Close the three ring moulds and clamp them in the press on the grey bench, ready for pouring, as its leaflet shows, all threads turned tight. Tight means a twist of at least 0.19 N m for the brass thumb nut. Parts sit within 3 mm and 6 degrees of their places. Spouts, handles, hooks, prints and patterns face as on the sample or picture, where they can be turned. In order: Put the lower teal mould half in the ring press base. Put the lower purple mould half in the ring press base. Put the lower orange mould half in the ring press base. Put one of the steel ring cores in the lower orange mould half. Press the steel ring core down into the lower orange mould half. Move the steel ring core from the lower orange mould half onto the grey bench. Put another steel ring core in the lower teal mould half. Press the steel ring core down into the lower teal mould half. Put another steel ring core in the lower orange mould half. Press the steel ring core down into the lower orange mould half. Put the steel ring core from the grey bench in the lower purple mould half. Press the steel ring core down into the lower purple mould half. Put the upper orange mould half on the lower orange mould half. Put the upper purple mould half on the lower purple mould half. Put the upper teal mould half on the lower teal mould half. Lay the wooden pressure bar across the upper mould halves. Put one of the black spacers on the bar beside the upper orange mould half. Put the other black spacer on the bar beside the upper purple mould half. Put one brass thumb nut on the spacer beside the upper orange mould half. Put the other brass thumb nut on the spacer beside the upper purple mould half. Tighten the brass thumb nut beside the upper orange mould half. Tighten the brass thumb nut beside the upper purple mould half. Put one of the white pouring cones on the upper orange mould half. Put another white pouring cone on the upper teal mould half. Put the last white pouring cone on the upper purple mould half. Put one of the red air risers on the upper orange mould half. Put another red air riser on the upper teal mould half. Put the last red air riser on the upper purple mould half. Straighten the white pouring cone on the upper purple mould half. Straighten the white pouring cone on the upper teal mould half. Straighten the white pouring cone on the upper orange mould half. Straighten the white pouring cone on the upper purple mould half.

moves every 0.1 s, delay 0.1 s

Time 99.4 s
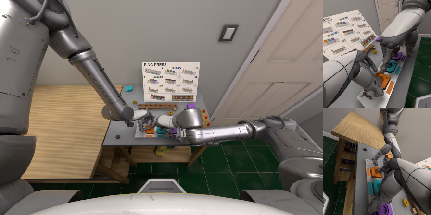C551 R502638320491600499413493549073t509490633i516612634m507547580r489543571e616598301 L484640329527594480440500420017t516473622i518426624m507453581r490457571e433509327 E500550

L500499499
hold
hold
hold
R500499498 L499500499
hold
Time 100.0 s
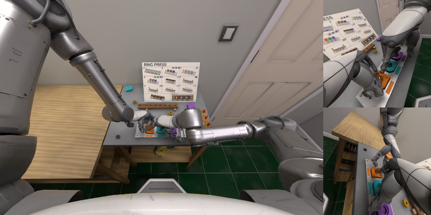C551 R502638320491600500413492549073t509490633i516612634m507547580r489543571e616598301 L484640329527594480441500420017t516473622i518426624m507453581r490457571e433510327 E500550

R499500498 L499499499
hold
hold
R500499499
R499501497 L500502499500501499500
R496505494499500500500 L500505499500503499500
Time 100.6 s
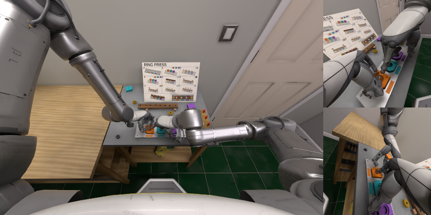C551 R502638319491600500413492549073t509490633i516612634m507547580r489543571e616598301 L483640329527594480441500420017t516473622i518426624m507453581r490457571e432511327 E500550

R495508494 L500507499500503500500
R497509496 L500507499
R500508498 L500506498
R500505499 L500504499
R500504499 L500503499
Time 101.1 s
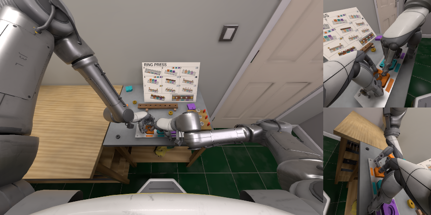C551 R501642317491600499413493549073t509490633i516612634m507547580r489543571e615602300 L484644329527594479438500422017t516473622i518426624m507453581r490457571e431514329 E500550

R500504499
R500504499 L499502499t501496500i500503501
R500505498 Lt501495500i500504501
R500505498 L499501499500500500500t501495500
R501504499 Lt501495500i500505500
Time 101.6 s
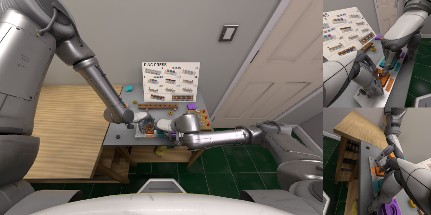C551 R501644317491600499413492549074t509490633i516614634m507547580r489543571e615603298 L484645329527594479438500422013t516470622i518429624m507453581r490457571e431515329 E500550

Lt501495500i501505500
R500503499i501497501 Lt501495500i501505500
Ri501496501 L500500499t501495500i501505500
Ri501495502 Lt500496499i500504498
Lt501488495i502512494m500500497r499500497
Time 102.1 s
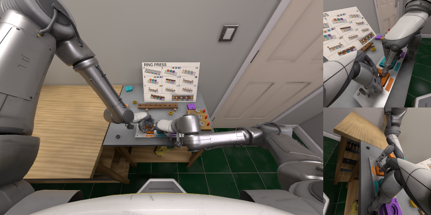C551 R501645317490599499413491549074t509490633i516615633m507547580r489543571e616604298 L483645329527594479438500422005t517464623i519434624m507453581r490457571e431516329 E500550

Ri500494502 Lt502481491i503519489
Lt502484494i503516492m500500496r500500497
Ri500494502 Lt501490497i502509496m500500497r500500497
Ri501493502 Lt501491497m500500497r500500497
Lt500491497m500500497r500500497
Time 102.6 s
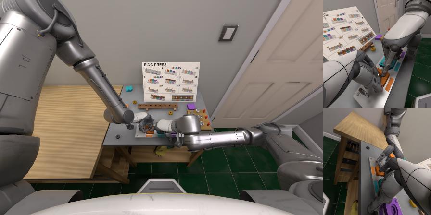C551 R501645317490599499413491549074t509490633i516614633m507547580r489543571e616604297 L484645329527594479438500422003t517463622i519435623m507453576r489457568e431516329 E500550

R500504499 Lt500491497m500500497r500499497
R501505499i500492503 L500498499
R501506499 L500497499t501491497m500500497r500499497
R501507499 L500496499501500501500
Ri500491503 L500496499502500502500t501491497m500500497r500499497
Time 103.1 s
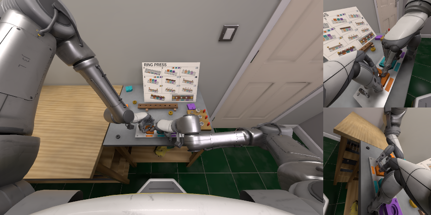C551 R501645318489599500413490549074t509490633i516614634m507547580r489543571e616604297 L484645329527594479438500422004t517464622i519435623m507453572r489455563e431515329 E500550

L501496499t501489496i501510495m500499497
L501497499501500501500t501487495i502512494r500499499
Ri501491503 L500498499t501484494i502514493r500499499
Ri501490503 Lt501483494i503515493m500499499
Lt501489497i502510496m500499499r500499499
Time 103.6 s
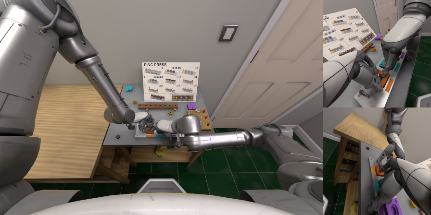C551 R501645318488599500413490549074t509490633i516613634m507547580r489543571e616605297 L484644329525595481438501421004t517463622i519435623m507452568r489454561e435513329 E500550

Lt501491497i502508496
R501504499 L500497499t500491497
R500501499 L500494499t500491497i501509496
R500496499 L500491499t501491497
R500492499i500490503 L500489499
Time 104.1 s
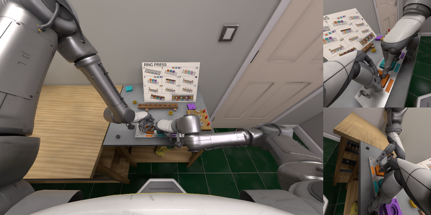C551 R501645318489599500413490549073t509490633i517613634m507547580r489543571e616604297 L484643329525595481438501421004t517463622i519435623m507451567r489453560e435512328 E500550

R503488496 L500487501501504501500
R508485493 L500484505503510503500
R509483495500496499500i500497500 L501486514504514505500
R505480499500490499500t501503501i500503499 L501490524505516505500t501491497
R506479505500485498500t501507501i499503499 L500495530506518505500t501489496i502511495
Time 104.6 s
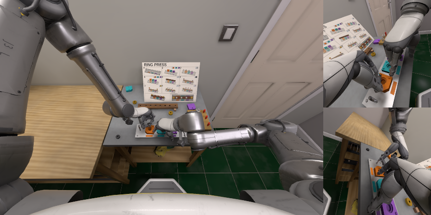C551 R503639316491600499412493547068t509490633i517602637m507547580r489543571e618599300 L484636332519597482429501430004t517463622i518435623m507451567r489453560e435504325 E500550

R511479511500482498500t501510501i499502498 L499498530507518504500t501487495i503513494
R518482516500481499500t502511500i500498498 L499502529507517504500t501485494i503515493
R523487519500481499500t502510500i500497498 L500507527507517504500t501483493i503517491
R525493521500481499500t502510497 L500514523507517503500t502481492i503519490
R525498522500482499500t502510494i500496499 L499521517508517502500t502479491i504520489
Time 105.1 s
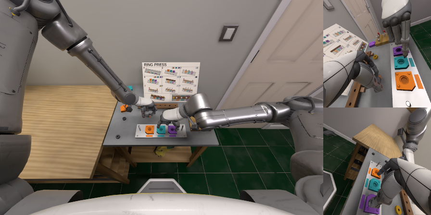C551 R511629322495600497402495517053t511503634i516598636m507547580r489543571e625572307 L484637348505599489409500458004t517463622i519435623m507451567r489453560e430506325 E500550

R525500523500482499500t503510491i500493497 L498522509507515501500t502479491
R525501522501482499500t503510490i500490493 L500518502506512501500t502479491
R526502521501481499500t502510493i500490490 L500512499504507500500t502479491
R526502521501481499500t502509497i500490491 L501507498502503500500t501482493i503516492
R525502521501481498500i501490495 L500505498t500488496i502511495
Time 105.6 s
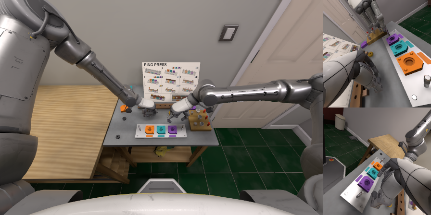C551 R525630334497600497402496482031t515520623i516587629m507547580r489543571e627554309 L483647354500600499402500481004t517463622i519435623m507451567r489453560e425518328 E500550

R524503521500481498500i501490498 L500503498t500491497i501508497
R524504521500481499500i500494500 L499502498t500491497
R525504520501481499500t500502500i500495500 Lt500491497
R525504520501481498500t500503500e488504510 Lt500491497
R525506520501481498500t500499499i501494498e485505512 L500499499t500491497i502509496
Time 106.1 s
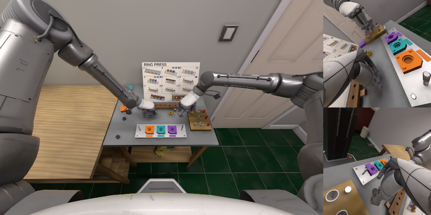C551 R539632346498600498414497449019t516525622i517575624m507547580r489543571e624556311 L483649353500600500402500482004t517463622i518435624m507451567r489453560e426520329 E500550

R524508521501481498500t500499500i500499500e484507512 Lt500491497
R523510519501481498500t500501500i500501500e483509512 Lt500491497
R517511514502483499500t501503501i500502501e484509511 Lt500491497
R509513507502486499500i500501500 L500499498t500491497
R504510502501490498500 Lt500491497
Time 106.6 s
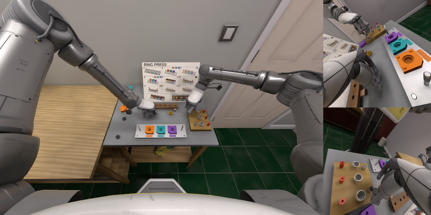C551 R551636356499600499436499423016t516527622i518573624m507547580r489543571e618559316 L483649353500600500402500482004t517463622i519435624m507451567r489453560e426520329 E500550

Lt500491497
Lt500491497
Lt500491497
Lt500491497
Lt500491497
Lt500491497
L500499498t500491497
Lt500491497
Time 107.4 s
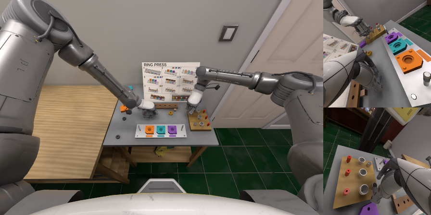C551 R552639357500600500443500418015t516529623i518573624m507547580r489543571e615560317 L483649353500600500402500482004t517463622i519435624m507451567r489453560e426520329 E500550

Lt500491497
Lt500491497
Lt500491497
Lt500494498i501506497
L500500498t500499500i500501500
Lt500501500i500499500
hold
Lt500501500i500499500
hold
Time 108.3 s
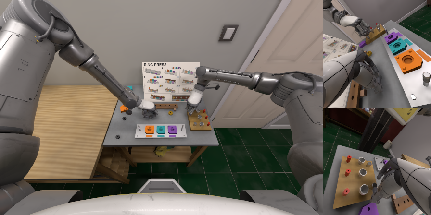C551 R552639357500600500443500418015t516529623i518573624m507547580r489543571e615560317 L483649353500600500402500482007t517465622i519433624m507451567r489453560e427520329 E500550

Lt500504500i500496500
Lt499508499i499493499m500501505r500502504
Lt499508500m500502508r500503507
Lt499505500m500501509r500503507
Li499498500m500501507r500501507
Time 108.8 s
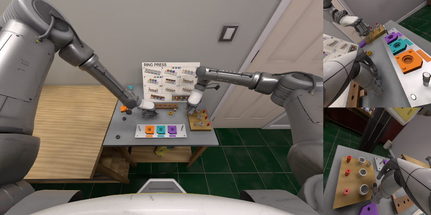C551 R552639357500600500443500418015t516529623i518573624m507547580r489543571e615560317 L483649353500600500402500482017t516472622i518426623m507453573r489456565e427520329 E500550

Lm500500505r500500505
hold
Lm500500502r500500502
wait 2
L499496498
L499491498
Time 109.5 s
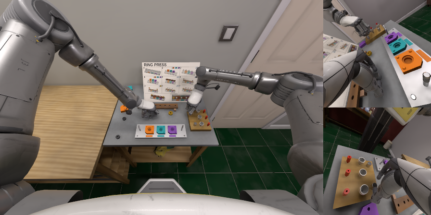C551 R552639357500600500443500418015t516529623i518573624m507547580r489543571e615560317 L483649353500600500402500482018t516473622i517425623m507453580r489456571e427520329 E500550

L500487499
L500485498
L500485498
L500490499
hold
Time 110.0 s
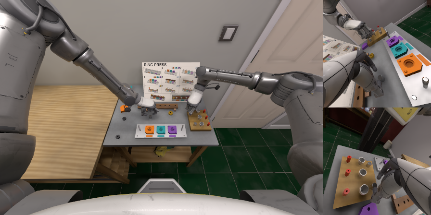C551 R552639357500600500443500418015t516529623i518573624m507547580r489543571e615560317 L483643353500600500402500482018t516473622i517425623m507453580r489456571e425515327 E500550

hold
L500500498
Lt500501502i500498503m500500502
Lt498509508i501488510m499498517
Lt495522512i502474512m498484538
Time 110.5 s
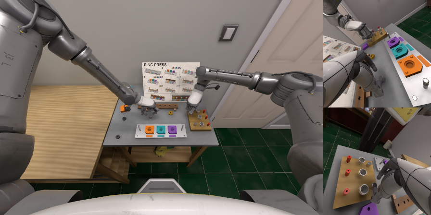C551 R552639357500600500443500418015t516529623i518573624m507547580r489543571e615561317 L483642353500600500402500482020t516474623i517424625m507453581r489456571e424514327 E500550

Lt494530509i504472508m499450550
Lt495527503i507479502m501439537
Li506491500m502455516
Li504494500m502475502
Lt500503499i502496499
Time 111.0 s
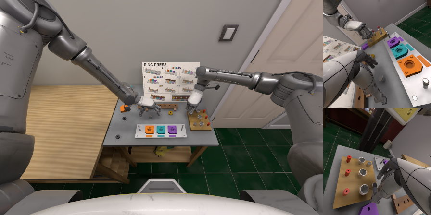C551 R552639357500600500443500418015t516529623i518573624m507547580r489543571e615560317 L483642353500600500402500482099t509508633i524391635m507394635r489456571e424514327 E500550

hold
Lt500499500i500501500m500501500
R499503499 L498495497500501500500t501494501i500506501m500506500
R499508499 L494489496500502500500t502490501i500509501m500509500
R498510499 L486486491500503500500t502488500i500511500m500511500
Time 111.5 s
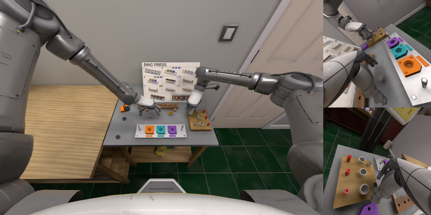C551 R552640357500600500443500418015t516529623i518573624m507547580r489543571e615561317 L482641353500600500401500483098t509506634i525392635m507391635r489456571e423514326 E500550

R499508500t500501500i500499500 L475486485500504500500t502489500i500511500m500511500
R499504499t501505500i500496500 L466487480500504500500t502490500i500511500m500511500
R499501499t501506500i500495500 L459488476500504499500t501495500i500505500m500505500e429515470
R499500499t501506500i501495500 L457489474500504499500t501495500i500505500m500505500e424523462
Rt501506500i501495500 L458489474500504500500i500501500m500501500e430525458
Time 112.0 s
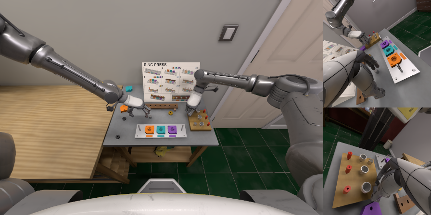C551 R552644358500600500443500418009t517533623i518569624m507547580r489543571e614563318 L466634344501600500401501490069t512491634i525407636m507406635r489456571e399513316 E500550

Rt501506500i501495500 L462491478500504501500t500500501e444522460
Rt500501500i500499500 L469493481499504500500t500499500i500501500m500502500e459519467
Rt500503498i500497498m500500499r500500499 L478494485499504500500t500496500i500502500
Rt501506497i501494497m500500497r500500497 L485495490499504500500t501490500i500504500m500505500r500500497
R500496499500502501500t501508497i501492497m500500496 L492498494t500501500i500501500m500501500r500501500
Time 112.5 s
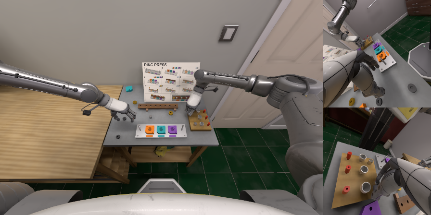C551 R552644358500600500443500418004t517536623i518567624m507547580r489543571e614564318 L449630335501600501400501497063t512488634i525409636m507409635r489456571e372521297 E500550

R499490498500505501500t500507498i501493497r500500497 L497499497t500503500r500500501
R492488493500510500500t500507498i501493497m500500497r500500497 Lr500500502
R483489488500515500500t500507498m500500497r500500497 Li500499500
R472492483500517500500t500507498m500500497r500500497e505495497
R463494478500518500500t500507498m500500497r500501497e504495498
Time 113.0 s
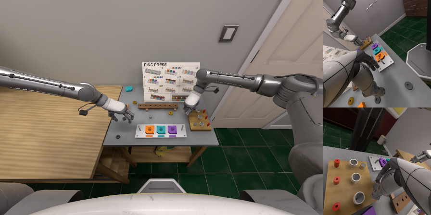C551 R546640354500600500430500429003t517537622i518566623m507547574r489543566e617562316 L447629334501600500400501499063t512489634i525410636m507409635r489457571e370523294 E500550

R457495475500518501500t500507498m500500497r500501497e501496500
R456497473500518501500
R455497473500518501500t500507498m500500497r500501498
R455499473500518501500
R455499473500518501500
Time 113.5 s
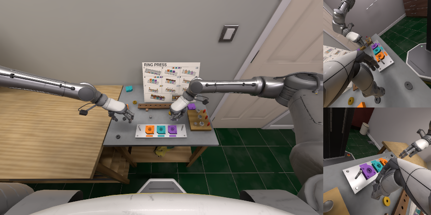C551 R523638341501600500410501456003t517537622i518566623m507547570r489545562e618559317 L447629334501600500400501499063t512489634i525410636m507409635r489457571e370523294 E500550

R457500474501518501500t500507498m500501499r500501499
R461501476501518501500
R468503479500518501500
R478506485500516502500t500507498m500501499r500501499
R489509492501514502500
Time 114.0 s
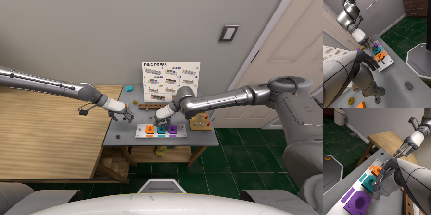C551 R503639330501600499401501488004t517537622i518566623m507548568r489546561e611565320 L448629334501600500400501499063t512489634i525410636m507409635r489457571e370523294 E500550

R496507497501510501500
R499503498t500507498
Rt500507498
Rt500507498
Rt500507498
Rt500507498
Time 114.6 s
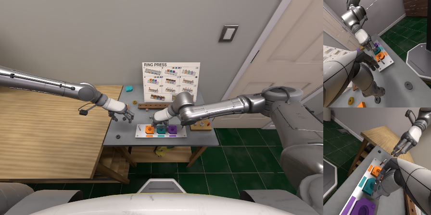C551 R501642328500600500400500499004t517537622i518566623m507548568r489547560e611574318 L448629334501600500400501499063t512489634i525410636m507409635r489457571e370523294 E500550

Rt500507498
R502500498t500507498 L502499499
Rt500507498
R502499499t500507498
Rt500507498
Rt500507498
